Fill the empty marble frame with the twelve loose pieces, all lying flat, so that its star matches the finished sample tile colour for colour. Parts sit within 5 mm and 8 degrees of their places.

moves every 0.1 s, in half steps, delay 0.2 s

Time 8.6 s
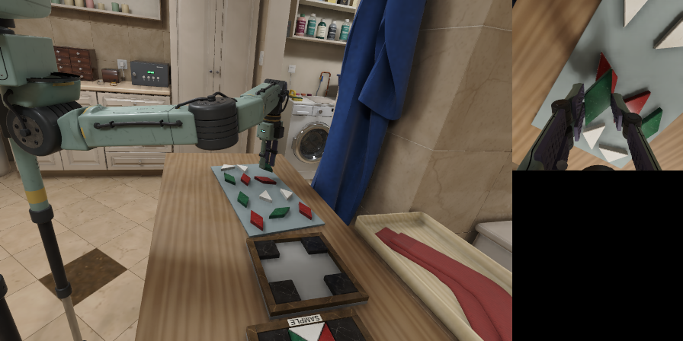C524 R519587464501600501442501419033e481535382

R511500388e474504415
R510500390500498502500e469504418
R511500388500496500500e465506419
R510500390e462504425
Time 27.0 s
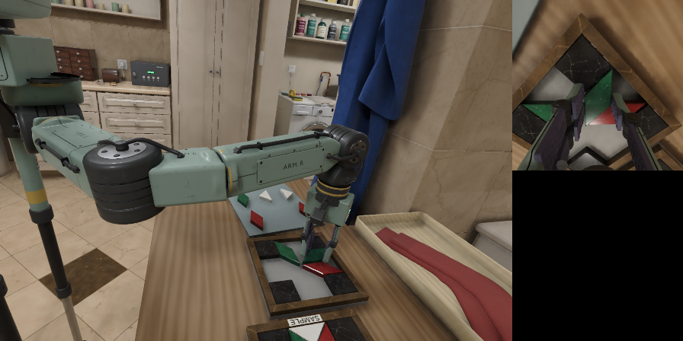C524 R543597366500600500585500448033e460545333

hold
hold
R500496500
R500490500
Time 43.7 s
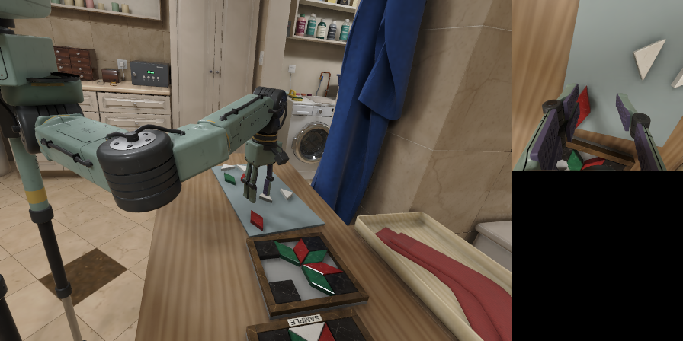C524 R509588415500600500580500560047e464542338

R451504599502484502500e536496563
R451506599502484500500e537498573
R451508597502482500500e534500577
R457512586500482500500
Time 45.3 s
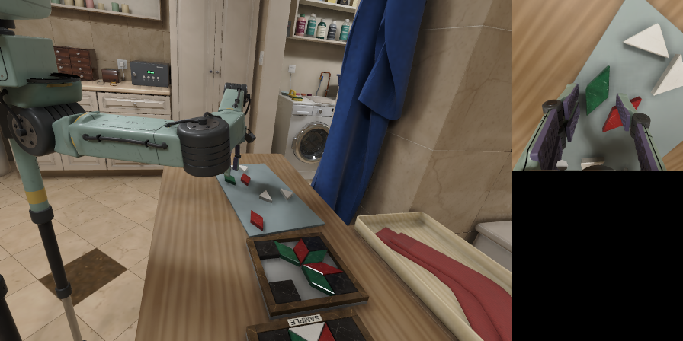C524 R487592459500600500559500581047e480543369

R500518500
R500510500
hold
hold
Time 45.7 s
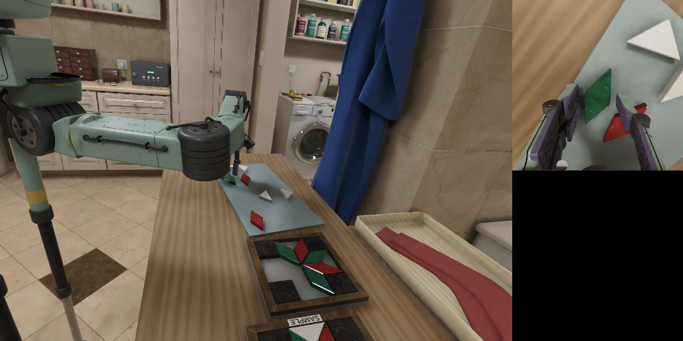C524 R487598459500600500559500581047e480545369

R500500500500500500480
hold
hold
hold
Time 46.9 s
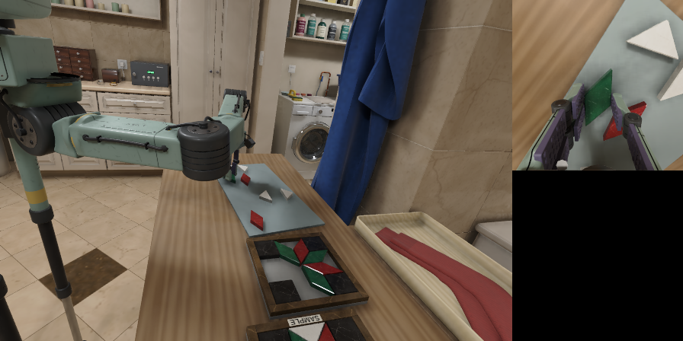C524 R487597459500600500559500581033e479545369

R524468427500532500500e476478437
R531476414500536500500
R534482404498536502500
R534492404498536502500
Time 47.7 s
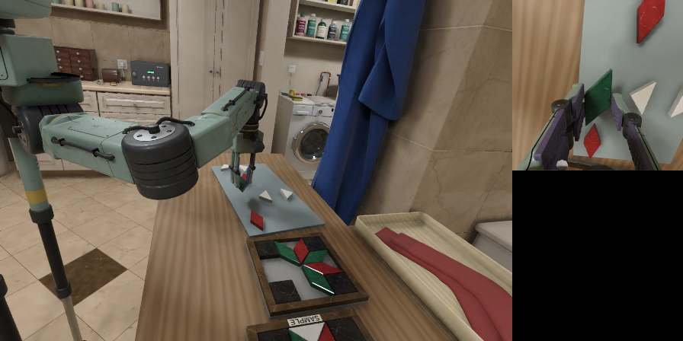C524 R499586425500600501590500544033e468541344

R536500403500536500500
R534498404500536500500e459498457
R535500402498536500500e460494461
R532500406498536500500e461494465
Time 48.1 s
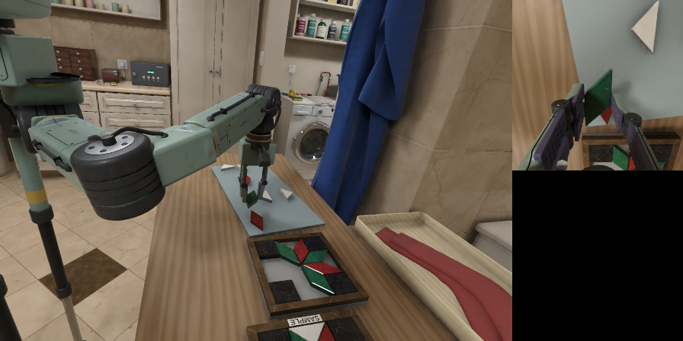C524 R507586404500600501598500518033e458542331

R534500406498536500500e464498470
R534502404498536500500e466502472
R534506404500536500500e471506477
R534510404500534500500e477504482
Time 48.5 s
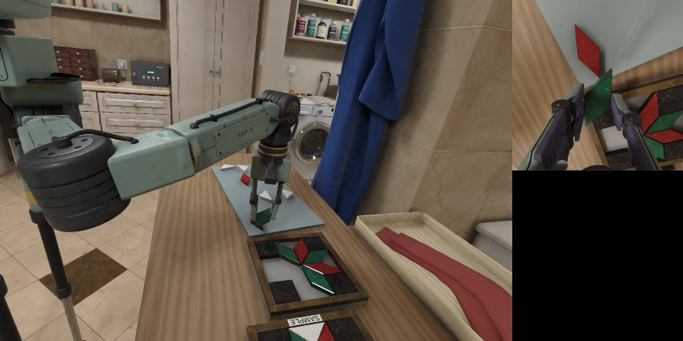C524 R513586385500600500600500493033e449542323

R534514404498536500500e478506484
R528516419498536498500e486502489
R523518433498534498500
R518520452498526500500
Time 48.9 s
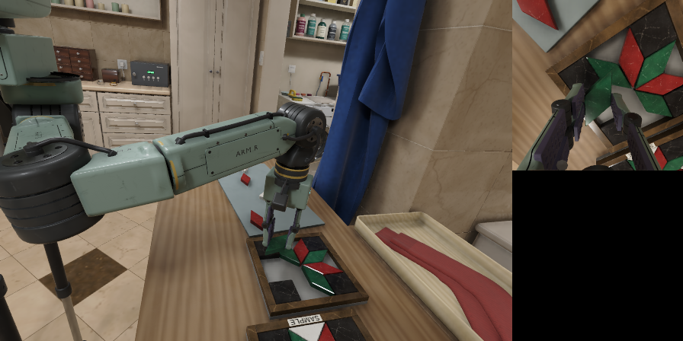C524 R521589362499600501593501463033e444543319

R511522471500518500500
R504516488
R501504496
R500498500498500500500
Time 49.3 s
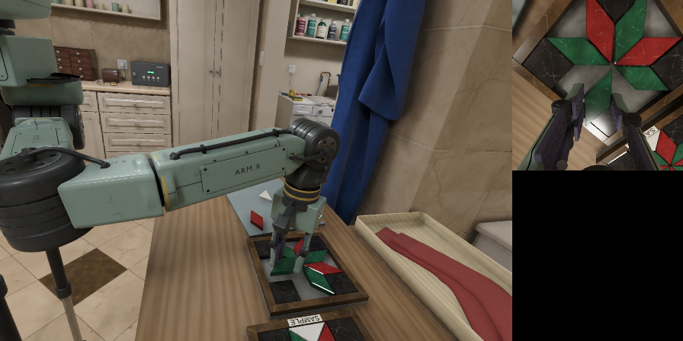C524 R525593353500600500585501448033e442545318

hold
hold
R500504500
R500508500
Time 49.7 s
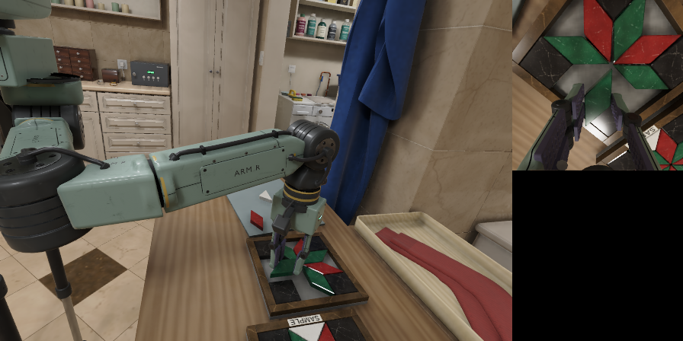C524 R525593353500600500585500447033e442545318

R500512500
R500512500
R500510500
R500508500
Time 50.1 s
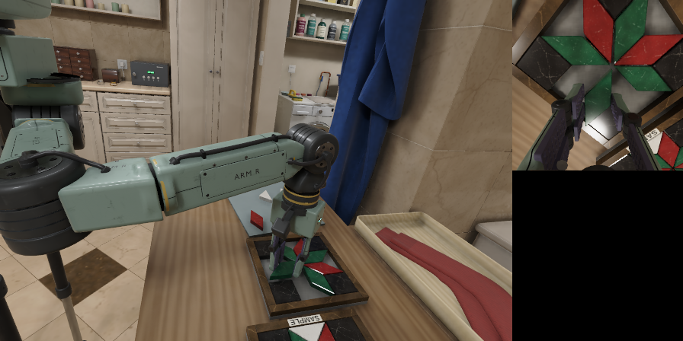C524 R525595353500600500585500447033e442546318

hold
R500502500
hold
hold
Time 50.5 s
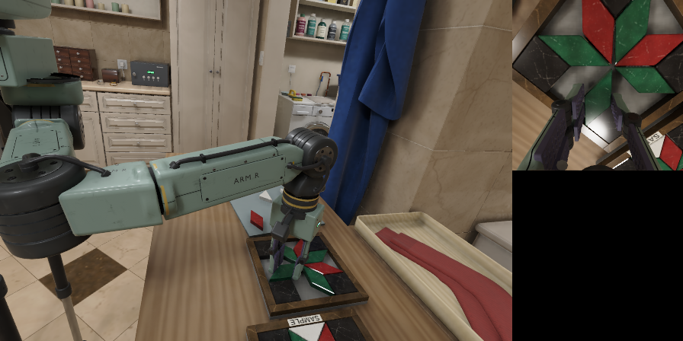C524 R525597353500600500585500447033e442547318

R500500500500500500510
R500500500500500500504
hold
hold
R500498500
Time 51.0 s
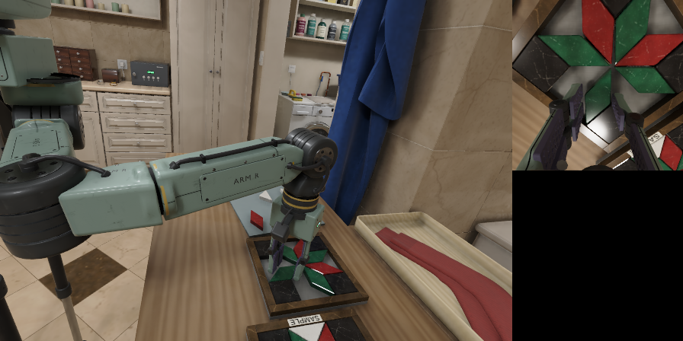C524 R525597353500600500585500447037e442547318

R500492500
R500486502500500500510
R498478512500498500500
R495470530500494500500e505478505
R488470557500492500500
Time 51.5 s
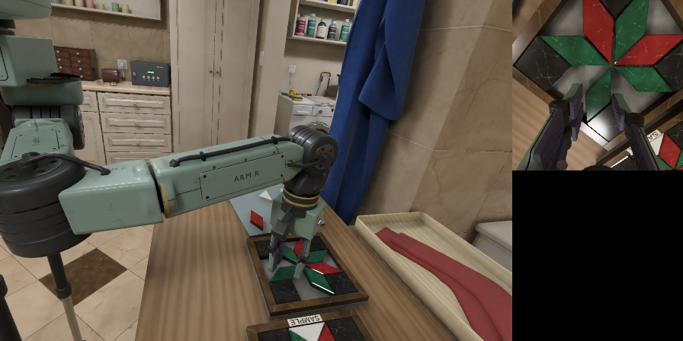C524 R525595353500600500585500447037e442546318

R482476582500492500500
R478482598500490500500e525492518
R476486606502490500500e531490523
R478492608502490500500e537494531
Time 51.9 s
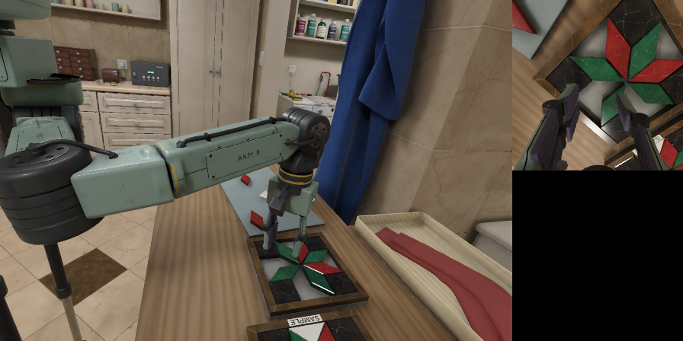C524 R522590364500600500588500452047e445543320

R478498610500490500500e541498535
R476500608500492500500e542494539
R476500609502492502500e543492544
R475500611502490502500
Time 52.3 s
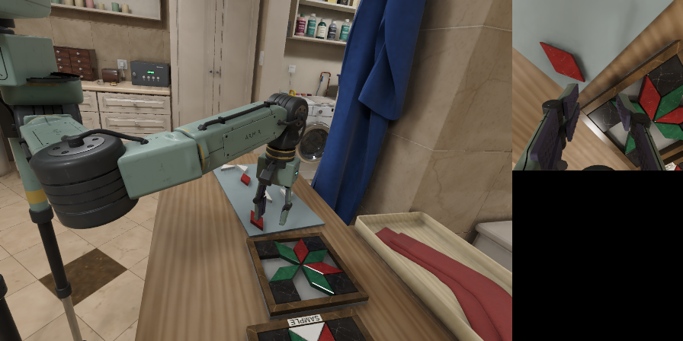C524 R517588388501600500591499459047e453541326

R478500610500490500500
R475500611500490500500
R476500609502490500500e546492566
R475502611502490500500e543490570
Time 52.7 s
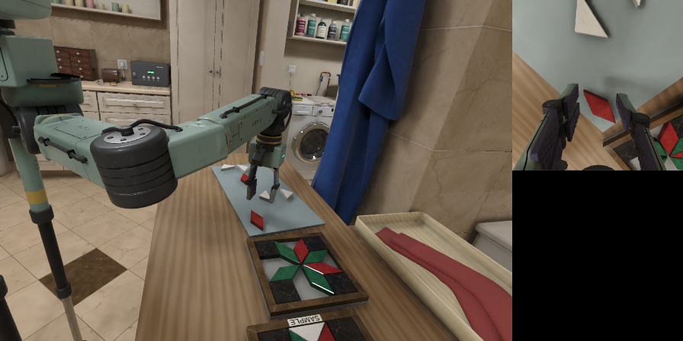C524 R512588412500600500594500465047e463540337

R476504609502490500500e542496576
R476508609502490500500e538500577
R478508606500490500500
R480510594500490500500
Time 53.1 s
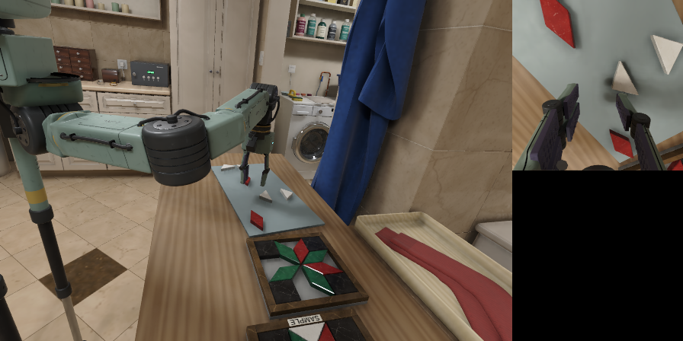C524 R507588436500600500596500472047e473539353

R483512578502490498500
R489514553502494498500
R493512531500496500500
R496508513
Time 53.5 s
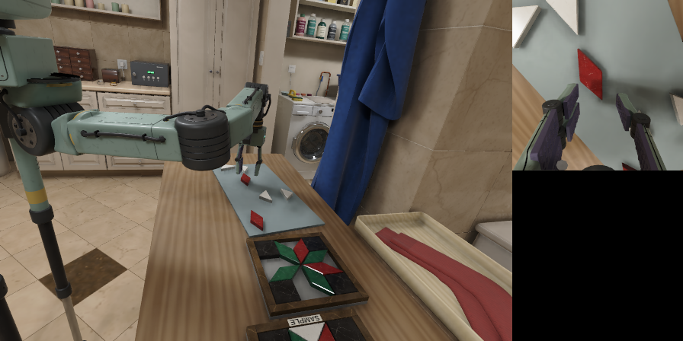C524 R502590456500600500598500479047e479540370

R500504502e500498500
Re499494496
hold
hold
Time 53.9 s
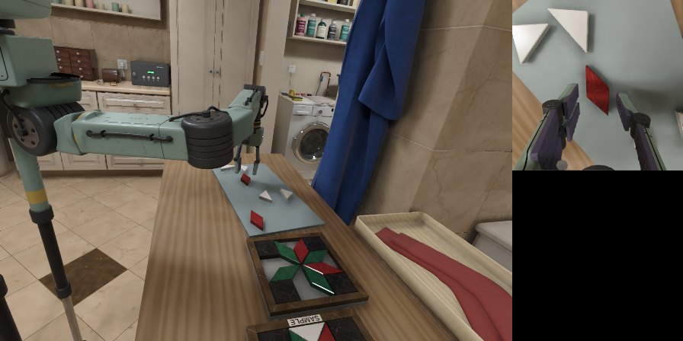C524 R502592461500600499598500481047e480541374

R500508500
R500518500
R500524500
R500524500
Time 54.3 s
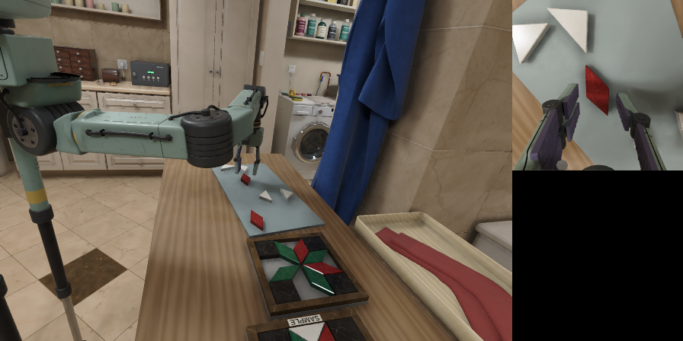C524 R502592461500600500598500481047e480541373

R500518500
R500512500
R500506500
hold
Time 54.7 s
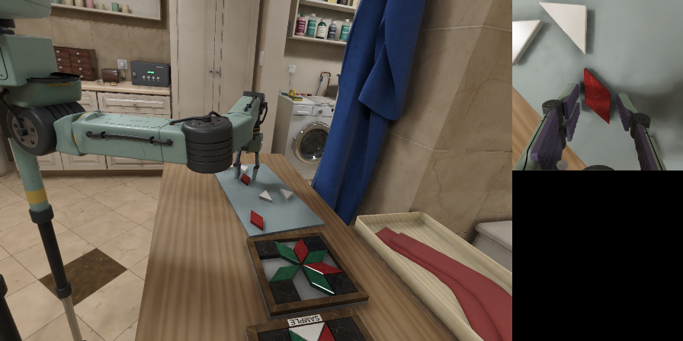C524 R501598461500600500598500481047e480543373

hold
R500500500502500500480
hold
hold
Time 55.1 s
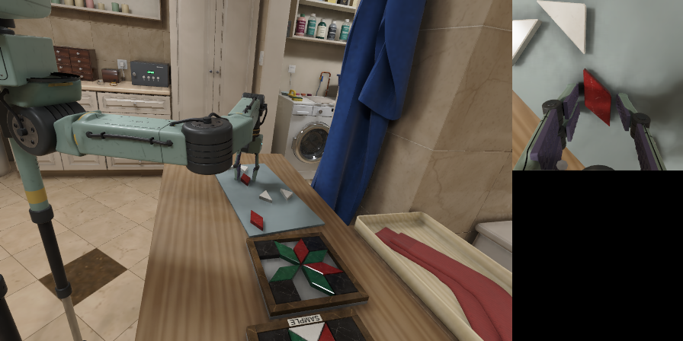C524 R501598461500600500598500481047e480544373

hold
hold
hold
R500496500500500500492
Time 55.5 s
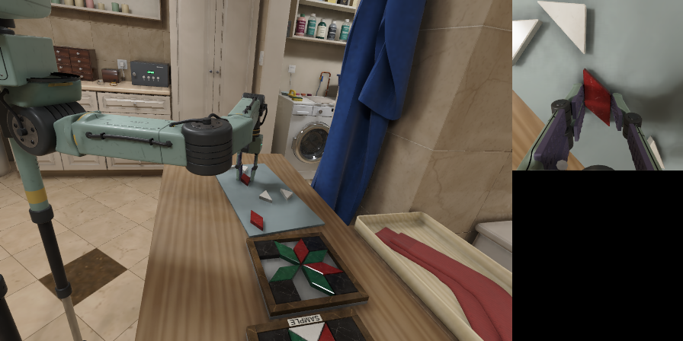C524 R501598461500600501598500481033e480544373

R500488500
R501476494500496500500
R505464483500490500500
R509458461500482500500e491478470
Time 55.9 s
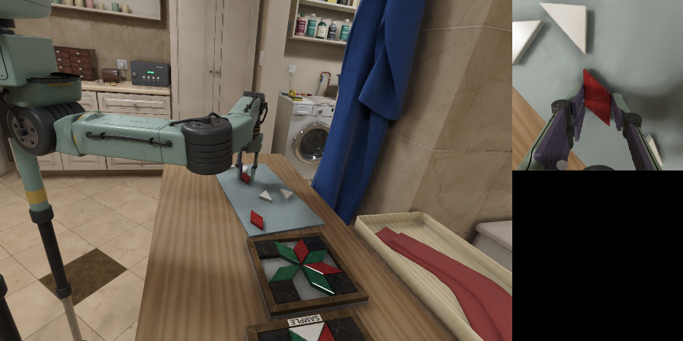C524 R501597461500600501598500481033e480544373

R515464436500474500500e484476451
R518474416500470500500
R520478404500468500500
R520486402498468500500
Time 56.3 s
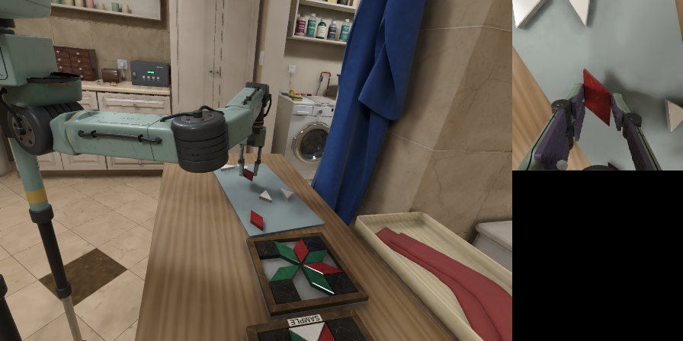C524 R503590452500600501600500494033e478540366

R523494400498468500500e465502429
R520500402498468500500e463502433
R521500400498468500500e460510435
R521500400500468500500e459510440
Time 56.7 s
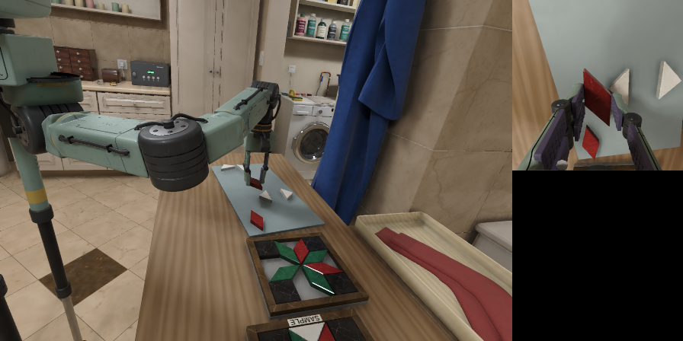C524 R508586431500600501598500519033e471540349

R523500400500468500500e457498444
R523500398498468500500e454480448
R521498400498468500500e453476452
R521500398500468500500e457494456
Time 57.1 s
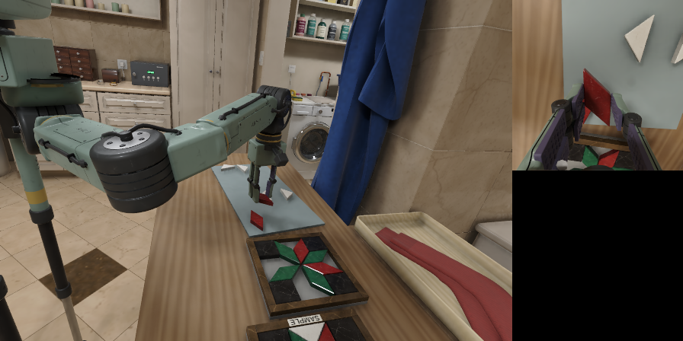C524 R512587409500600501591500542033e462542335

R521504400500468500500e460510461
R523508398498468500500e465510468
R523512400498468500500e464510470
R519516408500468500500e468508474
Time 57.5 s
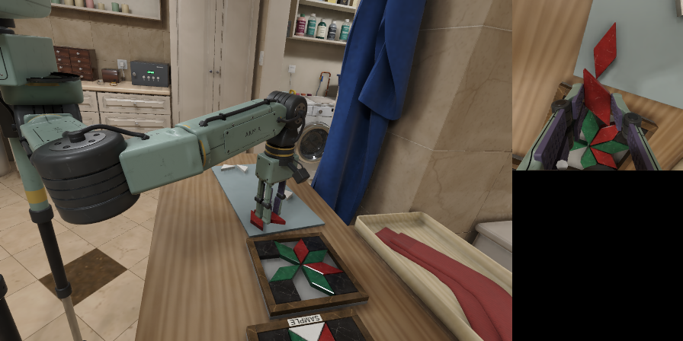C524 R517587387500600501578500563033e452540325

R515518419500468500500
R512520439498472500500
R509522461498480500500
R506518479498488500500
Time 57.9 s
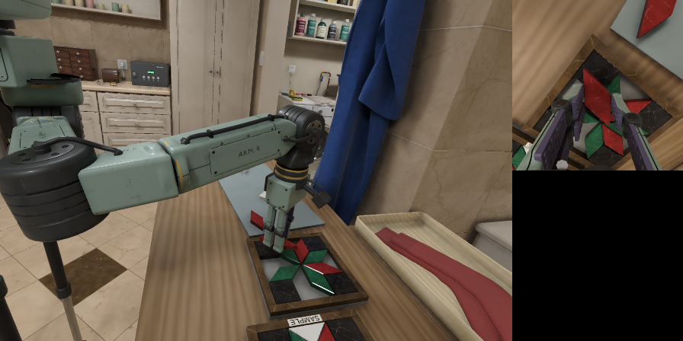C524 R521590367499600501561500579033e445543320

hold
R500502500
hold
hold
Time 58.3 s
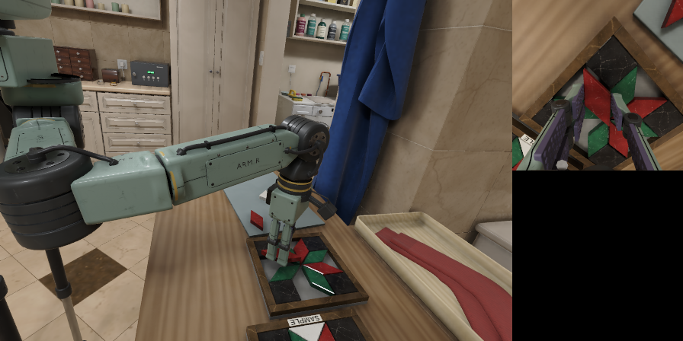C524 R523593361500600500552500585033e444545319

R500504500
R500508500
R500510500
R500510500
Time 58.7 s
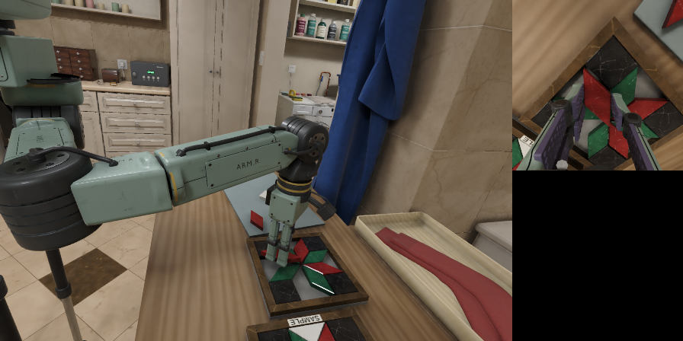C524 R522594361500600500552500585033e444545319

R500510500
R502508500
R502504500
hold
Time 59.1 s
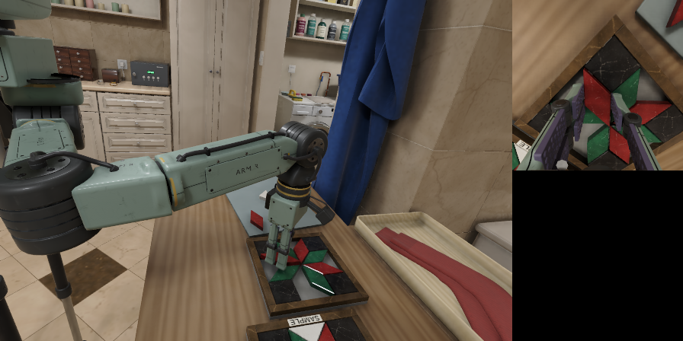C524 R523597361500600500552500585033e444546319

hold
R500500500500500500510
R500500500500500500504
hold
R500494500
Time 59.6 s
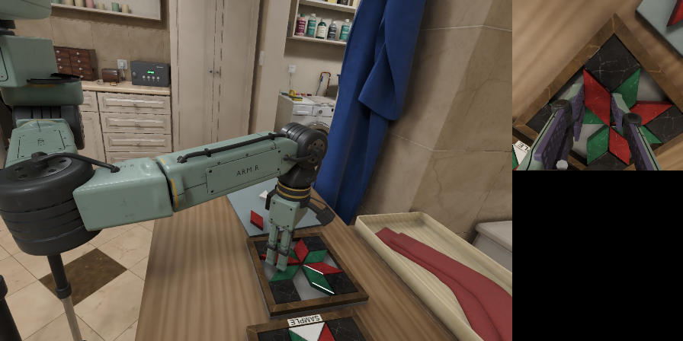C524 R523597361500600500552500585033e444547319

R500486502500502500509
R496476510500504500500
R492470523500506500500e502478502
R485470544500508500500
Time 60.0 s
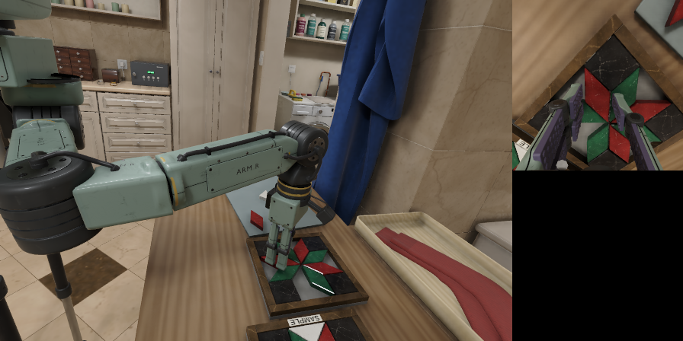C524 R523595361500600500553500585037e444546319

R479476565500512500500
R475486579500514500500
R474492583500514500500e523494518
R474498585502514500500e525494520
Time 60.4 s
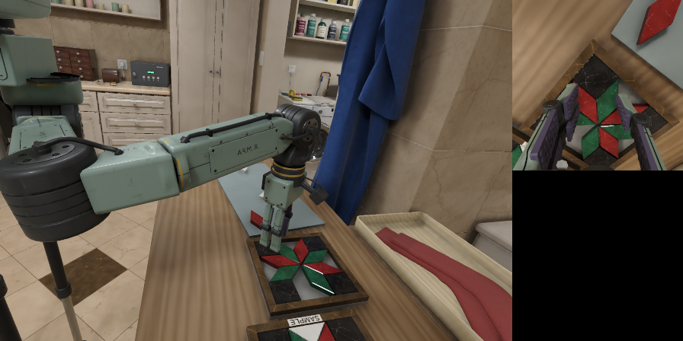C524 R520589371500600500558500581047e446543320

R474504585502514500500e528492525
R475510575500514502500
R480512561500512500500
R487514544502510500500
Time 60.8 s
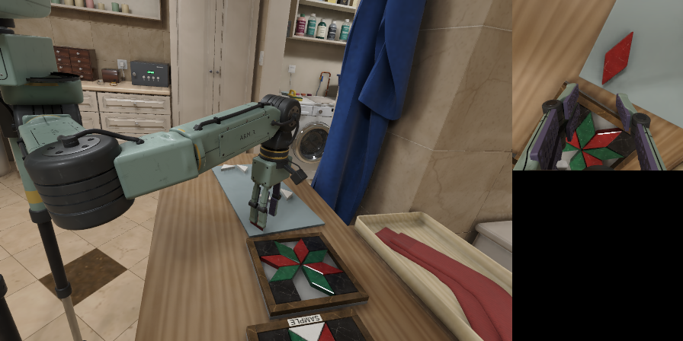C524 R514589389500600500567500574047e451541325

R492514525502506500500
R496510512
hold
R500500500
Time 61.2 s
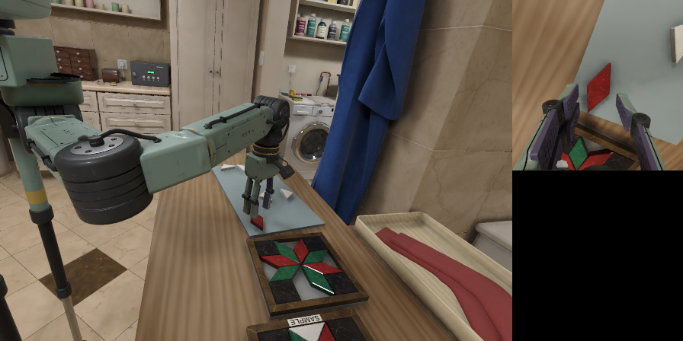C524 R511592399500600500572500569047e455543328

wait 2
R500508500
R500520500
R500524498500502500500
R500524498
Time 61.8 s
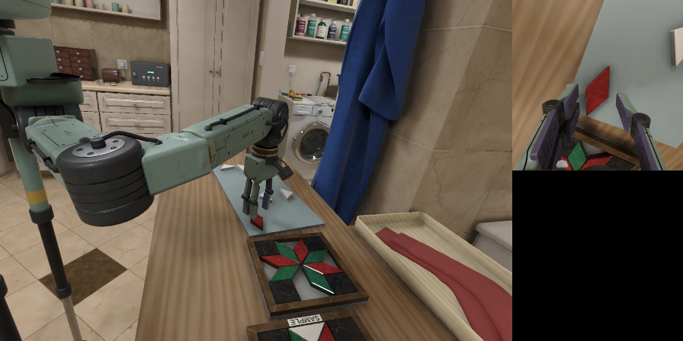C524 R510593399500600500572500569047e455543329

R500518500
R500512500e502498502
hold
R500500500
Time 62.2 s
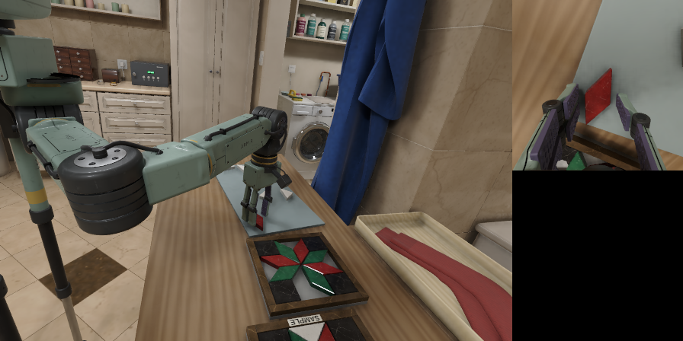C524 R510598399500600500573500569047e455546328

hold
R500500500500500500480
hold
hold
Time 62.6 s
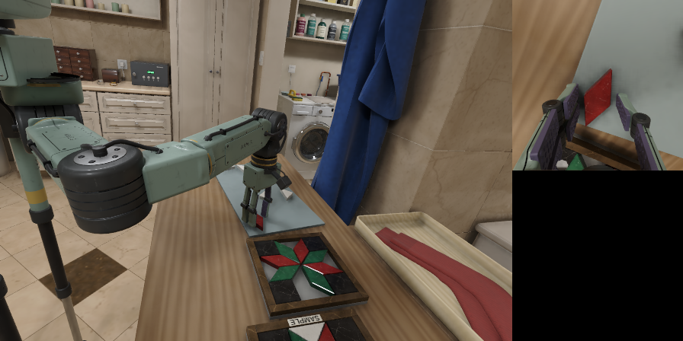C524 R510598399500600500573500569047e455545328

hold
hold
hold
hold
